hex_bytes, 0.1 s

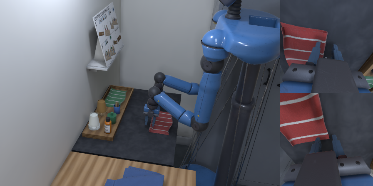R 151 1055 1705, -6 100 2, -98 -7 20, 34. L 109 1057 1505, -5 100 2, -98 -6 20, 35. Base. Camera 1101, 2 49 87, 100 -4 0

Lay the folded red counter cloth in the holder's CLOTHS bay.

81180186A86C7FD803A4880C7FF86C85E7FC802A20800800800
